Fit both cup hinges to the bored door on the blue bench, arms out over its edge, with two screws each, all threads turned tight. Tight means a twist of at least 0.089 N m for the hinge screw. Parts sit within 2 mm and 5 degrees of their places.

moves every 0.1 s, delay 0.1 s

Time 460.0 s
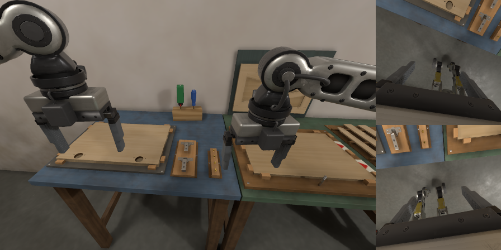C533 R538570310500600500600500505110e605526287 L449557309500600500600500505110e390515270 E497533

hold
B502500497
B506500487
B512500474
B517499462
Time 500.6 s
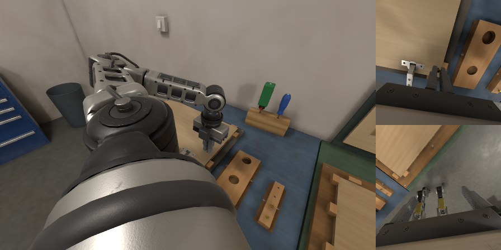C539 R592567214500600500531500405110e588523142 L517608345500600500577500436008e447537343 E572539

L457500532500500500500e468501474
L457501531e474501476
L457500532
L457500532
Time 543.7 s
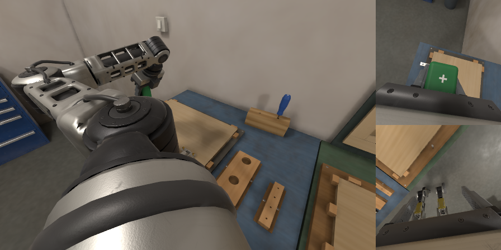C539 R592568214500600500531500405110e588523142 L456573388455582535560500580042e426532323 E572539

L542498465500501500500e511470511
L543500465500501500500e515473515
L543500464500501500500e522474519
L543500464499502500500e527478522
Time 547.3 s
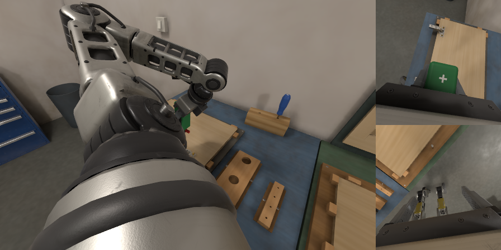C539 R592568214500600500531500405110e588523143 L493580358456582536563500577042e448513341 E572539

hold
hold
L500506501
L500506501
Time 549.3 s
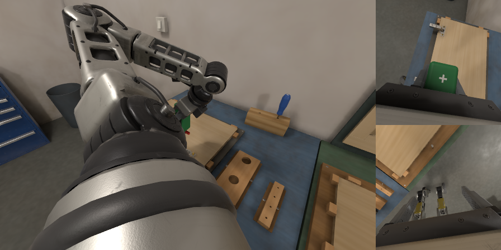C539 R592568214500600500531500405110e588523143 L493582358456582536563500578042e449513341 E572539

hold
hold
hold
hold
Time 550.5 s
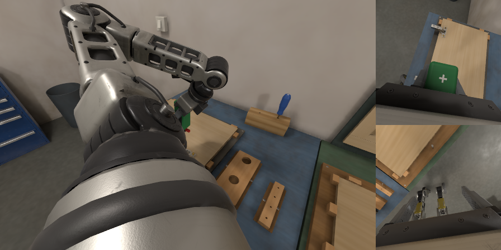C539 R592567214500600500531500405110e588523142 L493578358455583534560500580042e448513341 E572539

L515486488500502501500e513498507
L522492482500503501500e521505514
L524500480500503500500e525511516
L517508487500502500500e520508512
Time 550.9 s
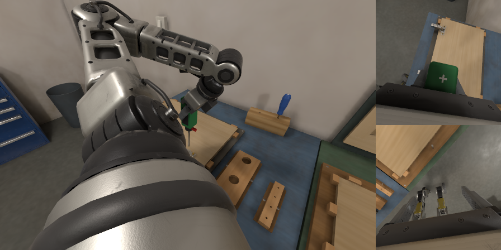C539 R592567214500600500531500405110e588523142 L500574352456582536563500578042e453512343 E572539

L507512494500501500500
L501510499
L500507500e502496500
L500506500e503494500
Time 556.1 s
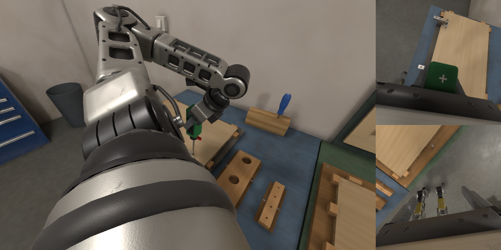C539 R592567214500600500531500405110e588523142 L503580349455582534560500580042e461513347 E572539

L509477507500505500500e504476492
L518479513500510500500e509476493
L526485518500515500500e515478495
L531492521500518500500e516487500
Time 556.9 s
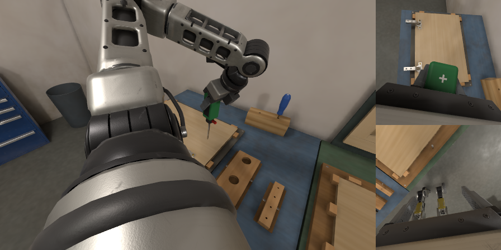C539 R592568214500600500531500405110e588523142 L520570361468583547583500556042e469501345 E572539

L533496522501519500500
L533496522500519500500
L533495522500519500500
L533495522500519499500
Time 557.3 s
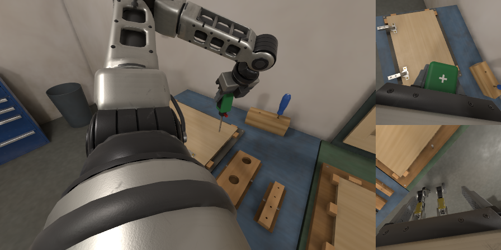C539 R592567214500600500531500405110e588523142 L534568371482582554595500531042e475502346 E572539

L533495521500519499500
L533495521500518499500
L533495521501518500500
L534495521501519500500
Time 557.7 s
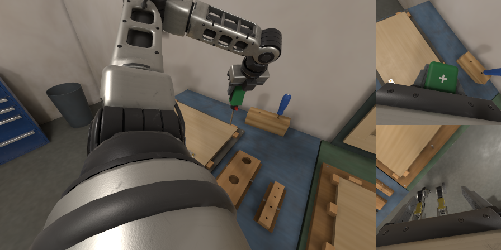C539 R592567214500600500531500405110e588523142 L548566380498583556600500504042e480502347 E572539

L535495522500519499500
L537496523500518499500
L540496526500518499500
L544496528500518499500
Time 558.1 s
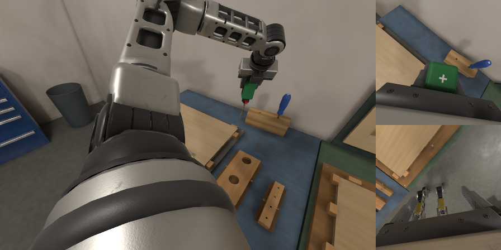C539 R592567214500600500531500405110e588523142 L563565390513582555597500477042e487502347 E572539

L546496529500516499500
L546497529500513500500
L544498529501511500500
L540499526501510499500
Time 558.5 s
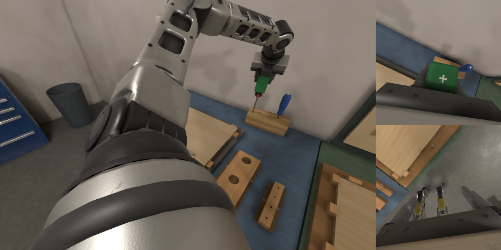C539 R592567214500600500531500405110e588523142 L582564402525583550590500455042e503505347 E572539

L528502518500507499500
L516504510500504499500
L507502505
hold
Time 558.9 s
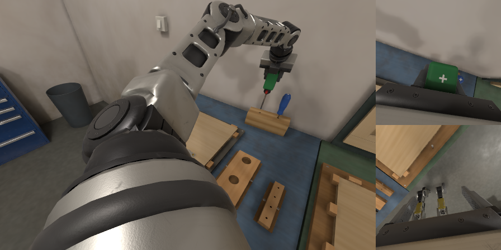C539 R592567214500600500531500405110e588523142 L594566410530583547584500446042e517513344 E572539

hold
L499499499
hold
hold
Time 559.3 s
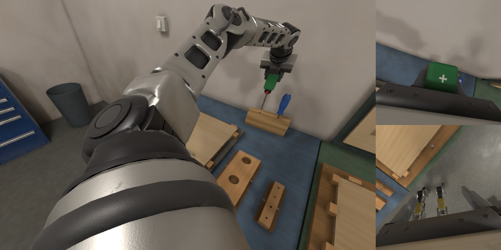C539 R592567214500600500531500405110e588523142 L595566411531582547584500446042e518514344 E572539

hold
L500505500
L500512501
L500515501
L500513500
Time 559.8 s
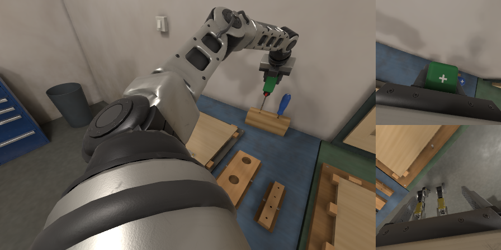C539 R592567214500600500531500405110e588523142 L595570411531583547584500446042e518515344 E572539

L500517499e505500497
L500521499e510497494
L500521499e513496492
L500528499e517499490
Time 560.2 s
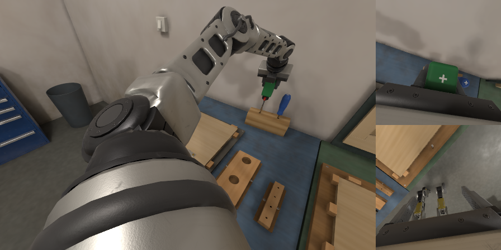C538 R592567214500600500531500405110e588523143 L595575412532582548584500446042e521515344 E572539

L500536499498501501500e522500486
L500518501e518498488
L499497499501500499500e509495493
hold
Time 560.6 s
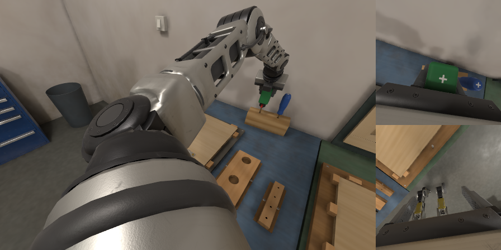C539 R592567214500600500531500405110e588523142 L594584411531583547584499445042e528514339 E572539

hold
hold
L500499500
hold
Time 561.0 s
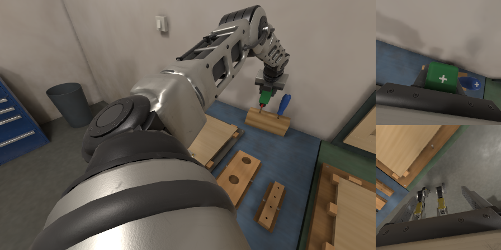C539 R592567214500600500531500405110e588523142 L594584411531582547584500445042e529513338 E572539

hold
R500502500 L500501500
R500507500e500508500 L500506500e500506499
R500511500e500512500 L500510500e500510499
R500509500e500510500 L500508500e500509500
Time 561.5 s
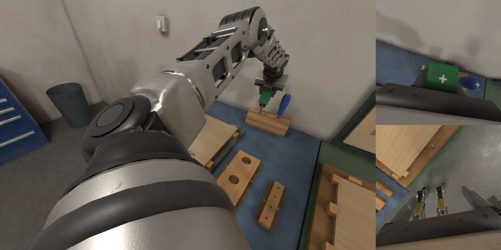C539 R592568214500600500531500405110e588524142 L594585411531582547584499445042e529514338 E572539

hold
hold
hold
hold
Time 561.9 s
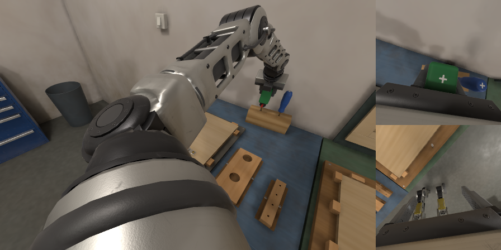C539 R592567214500600500531500405110e588523142 L594584411531582547584499445042e529513338 E572539

L500500500501500500526
hold
hold
hold
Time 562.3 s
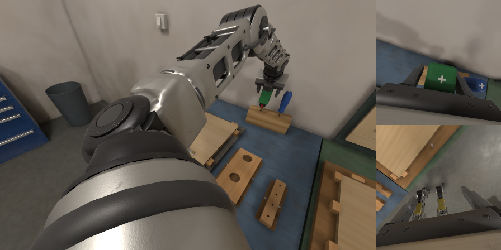C539 R592567214500600500531500405110e588523143 L594584411531582548584500445068e529513338 E572539

L499500500
L498494497
L496487494e491485501
L494480491e485479502
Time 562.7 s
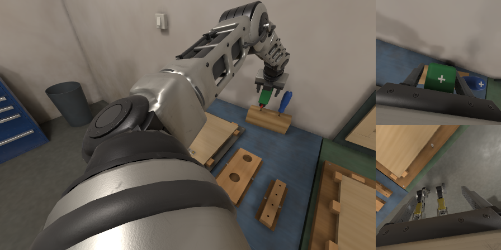C539 R592567214500600500531500405110e588523142 L594582410531582548584500445068e528512337 E572539

L491476488499499500503e481475501
L489474482e478471499
L485474477500500500504e474467497
L480476470e469466495
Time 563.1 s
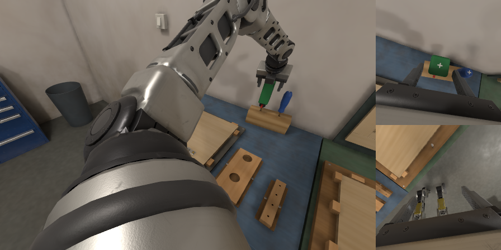C539 R592568214500600500531500405110e588523143 L589571403531582548584500446075e518498337 E572539

L477477465500500500504e464468495
L477480465e464474496
L479482468e466481497
L484487475e472490499
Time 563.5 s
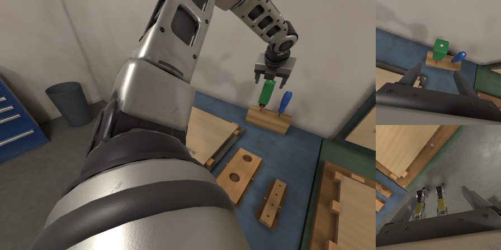C539 R592568214500600500531500405110e588523143 L581563390532582548584499445079e506488335 E572539

L489491483e480497502
L495496492e489500503
L498499497
hold
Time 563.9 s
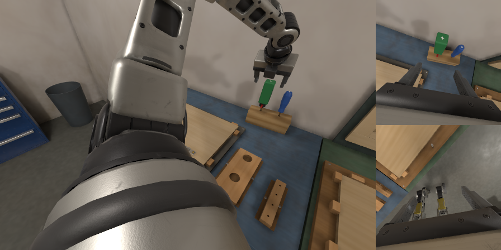C539 R592567214500600500531500405110e588523143 L577559383532582548584499446079e497485336 E572539

hold
hold
hold
hold
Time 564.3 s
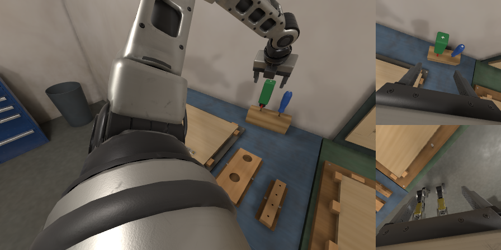C539 R592568214500600500531500405110e588523143 L577559383531582548584499446079e497485336 E572539

hold
hold
hold
hold
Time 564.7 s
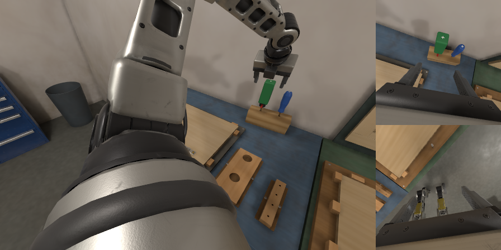C539 R592568214500600500531500405110e588523143 L577559383531582548584500446079e497485336 E572539

done
